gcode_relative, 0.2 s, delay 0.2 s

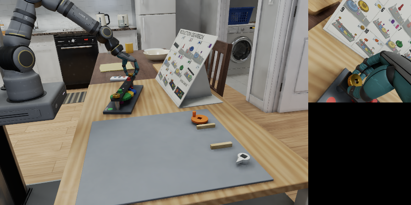R 505 117 79, -1 2 -100, 97 -24 -2, 20, tips 12 23 104, 20 55 106, 5 56 105. Base. Camera 443 -945 363, 15 91 -39, 98 -18 -4

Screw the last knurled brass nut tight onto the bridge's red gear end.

G91 G1 X0.3 Y0.3 Z0.0 A-0.1 B-0.2 C-23.0 S4.9
